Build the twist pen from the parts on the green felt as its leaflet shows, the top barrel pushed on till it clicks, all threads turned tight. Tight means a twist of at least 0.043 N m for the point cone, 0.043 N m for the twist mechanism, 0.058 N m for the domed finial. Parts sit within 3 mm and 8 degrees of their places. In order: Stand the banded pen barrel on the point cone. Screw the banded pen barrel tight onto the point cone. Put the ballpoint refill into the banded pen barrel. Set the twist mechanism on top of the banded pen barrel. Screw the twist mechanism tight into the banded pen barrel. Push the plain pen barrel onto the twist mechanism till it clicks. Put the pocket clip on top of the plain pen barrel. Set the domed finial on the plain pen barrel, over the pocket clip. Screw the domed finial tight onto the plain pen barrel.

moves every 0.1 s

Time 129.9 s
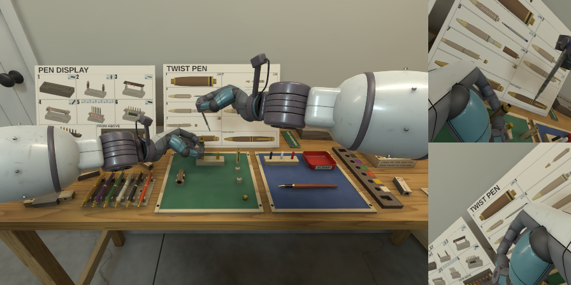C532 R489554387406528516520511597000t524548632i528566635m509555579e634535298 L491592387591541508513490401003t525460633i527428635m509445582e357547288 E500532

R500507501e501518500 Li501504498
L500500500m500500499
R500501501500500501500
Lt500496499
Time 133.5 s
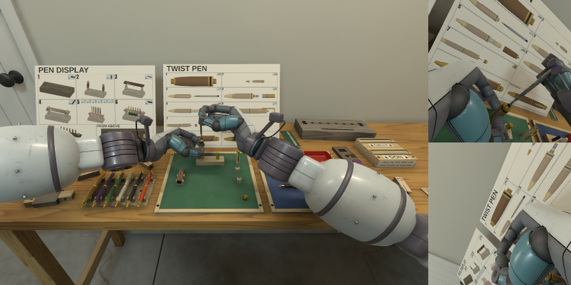C532 R490560386402485515515504599000t524548633i528567635m509555579e626597287 L491591387591541508513490401003t524459633i527429635m509444579e357547288 E500532

Re510478506
Re508480506
Re508479505
hold
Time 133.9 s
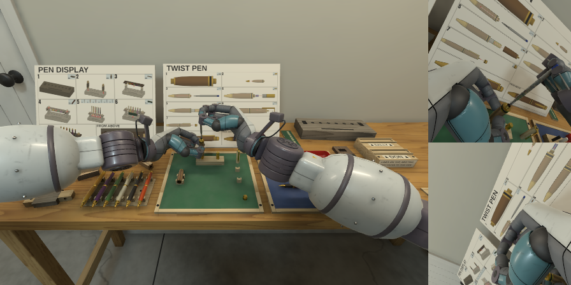C532 R490560386402485515515504599000t524548633i528567635m509555579e630589289 L491591387591541508513490401003t524459633i527429635m509444579e357547288 E500532

R500500500500500499500
hold
hold
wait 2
R500501500
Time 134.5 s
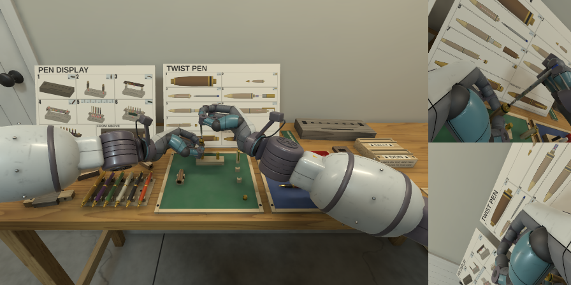C532 R490560386402486515515504599000t524548633i528567635m509555579e630587289 L491591387591541508513490401003t524459633i527429635m509444579e357547288 E500532

R500503500500500501500
Re495513497
R499503500
R500502500
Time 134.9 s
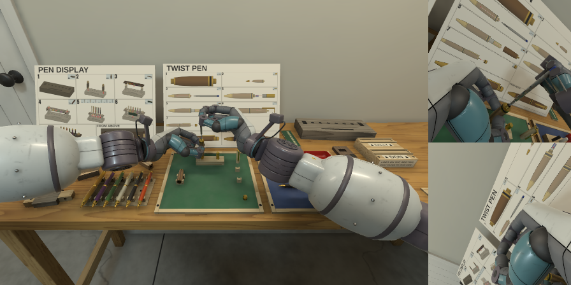C532 R489561386402485515515504599000t524548633i528567635m509555579e629591288 L491591387591541508513490401003t524459633i527429635m509444579e357547288 E500532

hold
R500501500e497507498
Re497506499
hold
